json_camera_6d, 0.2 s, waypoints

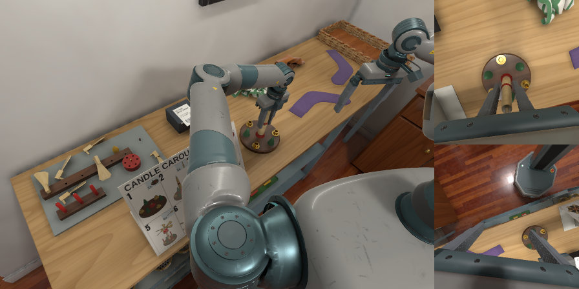R 480 -130 844, -9 59 80, -98 9 -17, 128. L 206 -93 1068, -8 59 80, 85 -39 37, 38. Base. Camera 885, 9 -59 -80
{"right": {"position": [0.480, -0.130, 0.844], "rotation": [0.176, 0.800, -0.573, -0.981, 0.092, -0.173], "gripper": 0.128}, "left": {"position": [0.206, -0.093, 1.068], "rotation": [-0.526, -0.711, 0.467, 0.847, -0.385, 0.366], "gripper": 0.038}, "base": [0.000, 0.000, 0.000]}

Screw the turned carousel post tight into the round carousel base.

{"right": {"position": [0.479, -0.130, 0.844], "rotation": [0.176, 0.801, -0.572, -0.981, 0.093, -0.171], "gripper": 0.128}, "left": {"position": [0.206, -0.093, 1.068], "rotation": [-0.923, -0.351, 0.160, 0.376, -0.729, 0.571], "gripper": 0.038}, "base": [0.000, 0.000, 0.000]}
